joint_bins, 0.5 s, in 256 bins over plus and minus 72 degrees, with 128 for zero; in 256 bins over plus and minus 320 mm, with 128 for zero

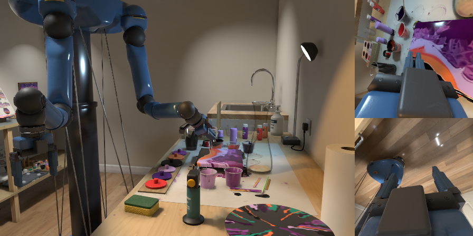R joints 45 9 104 0 -113 -45, 363 -499 132, 0 0 -100, 1 -100 0, 94. L joints -16 11 87 -51 -98 29, 522 268 130, 16 75 -64, 41 -64 -65, 9. Torso joints 757. Base. Camera 1161 -898 426, -58 80 -15, 81 59 -1

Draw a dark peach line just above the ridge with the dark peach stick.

128 128 128 128 128 128 255 127 128 130 129 129 127 0 128 128 128 128
